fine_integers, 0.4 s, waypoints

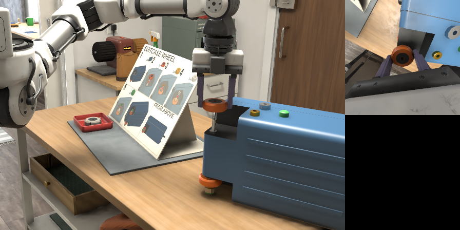R 674 -138 239, 0 0 -100, 72 -69 0, 56. Camera 17 -795 519, 59 74 -32, 78 -62 2
67412,-13754,23909,28882,12314,-8,5624

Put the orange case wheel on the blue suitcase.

67414,-13747,23603,28899,12319,-55,4643
